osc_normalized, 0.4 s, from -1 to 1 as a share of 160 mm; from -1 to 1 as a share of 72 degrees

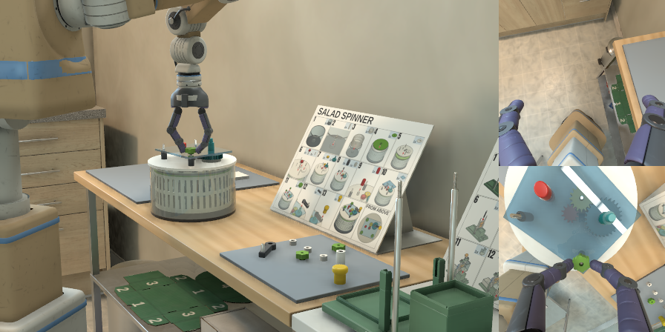R 362 -283 183, 0 0 -100, 15 -99 0, 23, tips 0 -20 146, 0 20 147. L 419 272 251, 34 31 -89, 67 -74 0, 126, tips 0 95 133, 0 -94 134. Base. Camera -1197 -1069 500, 91 37 -21, 37 -93 -1

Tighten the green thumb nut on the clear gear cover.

[0.000, 0.002, -0.002, 0.001, 0.002, -0.690, 0.93, 0.000, 0.082, -0.037, 0.000, -0.122, -0.060, 0.000, 0.000, 0.000, 0.000, 0.000, 0.000, -1.00, 0.000, 0.000, 0.000, 0.000, 0.000, 0.000, 0.000, 0.000, 0.000]
